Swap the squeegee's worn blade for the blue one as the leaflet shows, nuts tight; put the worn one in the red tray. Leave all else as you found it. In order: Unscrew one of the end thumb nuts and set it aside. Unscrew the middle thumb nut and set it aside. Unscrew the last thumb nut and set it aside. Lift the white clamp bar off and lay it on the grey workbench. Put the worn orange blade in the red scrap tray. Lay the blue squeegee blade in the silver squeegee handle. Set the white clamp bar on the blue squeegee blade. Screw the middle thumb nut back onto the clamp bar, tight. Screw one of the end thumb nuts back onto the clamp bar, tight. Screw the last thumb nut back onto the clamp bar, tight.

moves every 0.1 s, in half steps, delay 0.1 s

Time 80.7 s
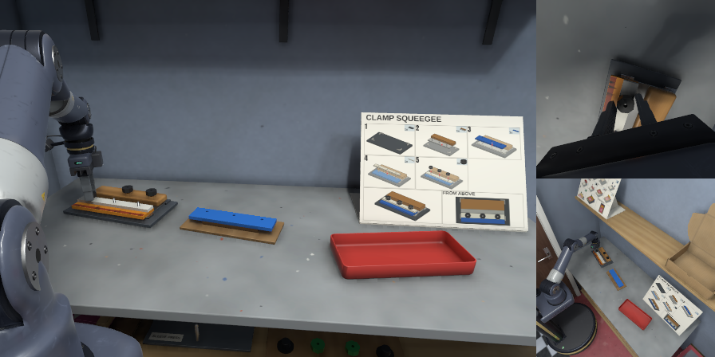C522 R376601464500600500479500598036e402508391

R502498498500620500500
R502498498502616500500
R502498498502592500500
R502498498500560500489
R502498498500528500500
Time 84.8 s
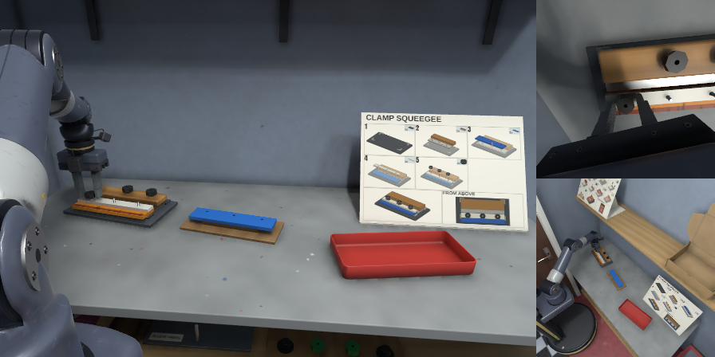C522 R376601464500600500600500494036e403508392

R500498498502588500500
R500498498500612500500
R502498498500620500500
R502498498500622500500
R502496498500618500500
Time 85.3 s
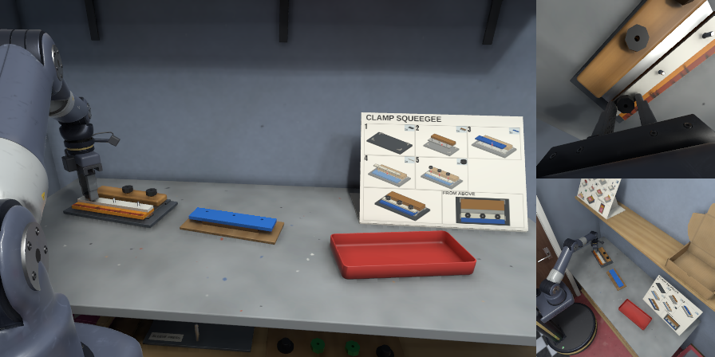C522 R376601464500600500568500427036e403508391

R502498498500620500500
R502498498500618500500
R502498498500620500500
R500498498502620500500
R500498498502620500500
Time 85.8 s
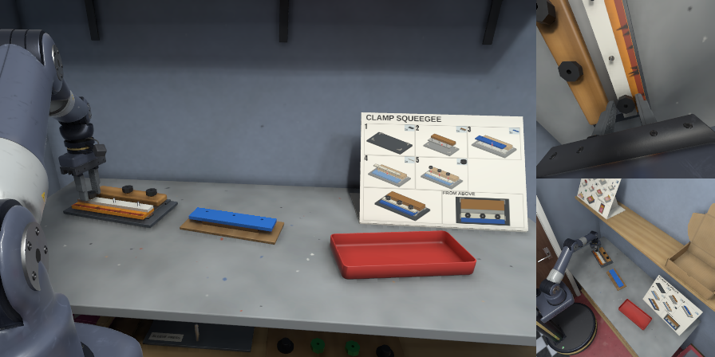C522 R376601464500600500464500407036e403508391

R502498498500620500500
R502498498500620500500
R502498498500618500500
R502496498500618500500
R502498498500620500500
